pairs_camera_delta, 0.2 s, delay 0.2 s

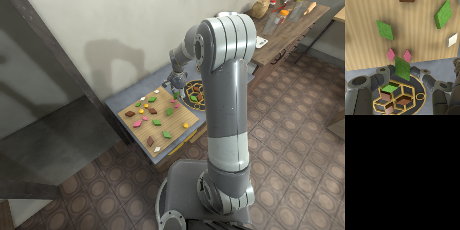R 25 -136 889, -3 50 86, -54 -74 41, 31, tips 0 -28 176, 30 113 166, 0 27 178, -30 113 166. Camera 783, 0 -54 -84

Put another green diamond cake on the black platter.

position x=+76 y=-60 z=+50 rotation rx=+0.6 ry=-3.2 rz=-4.8 grip=-14 thumb thumb_x=+0 thumb_y=+3 thumb_z=-1 index index_x=+0 index_y=+0 index_z=+0 middle middle_x=+0 middle_y=-4 middle_z=-1 ring ring_x=+0 ring_y=+0 ring_z=+0
